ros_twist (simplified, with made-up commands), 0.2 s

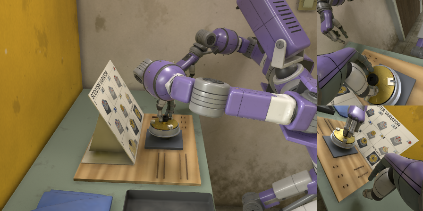R 472 -271 149, 1 1 -100, 82 57 1, 14, tips 15 26 125, 15 67 125, 6 43 75, -10 40 66. L 532 -16 116, 0 1 -100, 44 90 1, 37, tips 15 -20 124, 24 -73 125, 6 -73 125, -10 -40 64. Base. Camera 440 1114 657, 9 -91 -40, -99 -11 2

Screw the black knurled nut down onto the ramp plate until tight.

right_twist: {linear: {x: 0.000, y: 0.000, z: 0.000}, angular: {x: 0.00, y: 0.00, z: 0.00}}
right_gripper: {position: 0.014}
right_thumb: {thumb_x: 0.000, thumb_y: 0.000, thumb_z: 0.000}
right_index: {index_x: 0.000, index_y: 0.000, index_z: 0.000}
right_middle: {middle_x: 0.000, middle_y: 0.000, middle_z: 0.000}
right_ring: {ring_x: 0.000, ring_y: 0.000, ring_z: 0.000}
left_twist: {linear: {x: 0.000, y: 0.004, z: 0.002}, angular: {x: 0.01, y: -0.02, z: 1.92}}
left_gripper: {position: 0.038}
left_thumb: {thumb_x: 0.000, thumb_y: 0.000, thumb_z: 0.000}
left_index: {index_x: 0.000, index_y: 0.000, index_z: 0.000}
left_middle: {middle_x: 0.000, middle_y: 0.000, middle_z: 0.000}
left_ring: {ring_x: 0.000, ring_y: 0.000, ring_z: 0.000}
cmd_vel: {linear: {x: 0.000, y: 0.000}, angular: {z: 0.00}}
